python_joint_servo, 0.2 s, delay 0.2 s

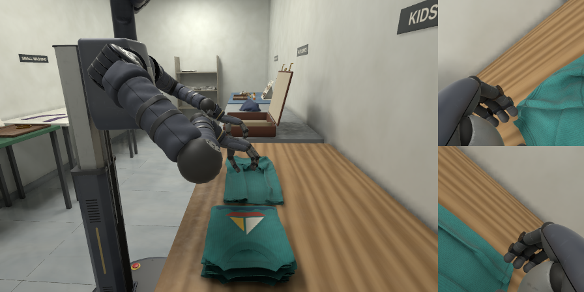R joints 47 39 -86 133 -2 -98 90, 430 -105 113, 26 -2 -97, 96 -9 26, 36, tips 15 22 124, 21 72 126, 4 72 125, -12 73 121, -28 75 110. L joints 35 73 -65 128 11 -46 69, 472 251 114, 25 -6 -97, -95 20 -26, 36, tips 15 -21 124, 21 -73 125, 4 -73 125, -12 -73 122, -28 -75 109. Torso joints 742. Base. Camera 261 -907 443, 9 95 -29, 99 -10 -2
right.servo_j([0.825, 0.680, -1.502, 2.320, -0.040, -1.705, 1.574])
right.gripper.move(0.036)
right.move_thumb(0.015, 0.022, 0.124)
right.move_index(0.021, 0.072, 0.126)
right.move_middle(0.004, 0.072, 0.125)
right.move_ring(-0.012, 0.073, 0.121)
right.move_little(-0.028, 0.075, 0.110)
left.servo_j([0.610, 1.273, -1.143, 2.242, 0.196, -0.802, 1.210])
left.gripper.move(0.036)
left.move_thumb(0.015, -0.021, 0.124)
left.move_index(0.021, -0.073, 0.125)
left.move_middle(0.004, -0.073, 0.125)
left.move_ring(-0.012, -0.073, 0.122)
left.move_little(-0.028, -0.075, 0.109)
torso.move(0.742)
base.move(0.000, 0.000, 0.000)

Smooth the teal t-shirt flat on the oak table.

right.servo_j([0.819, 0.692, -1.498, 2.321, -0.041, -1.705, 1.578])
right.move_thumb(0.015, 0.021, 0.124)
left.servo_j([0.604, 1.263, -1.142, 2.251, 0.184, -0.830, 1.222])
left.move_index(0.021, -0.073, 0.126)
left.move_ring(-0.012, -0.074, 0.122)
left.move_little(-0.027, -0.075, 0.109)
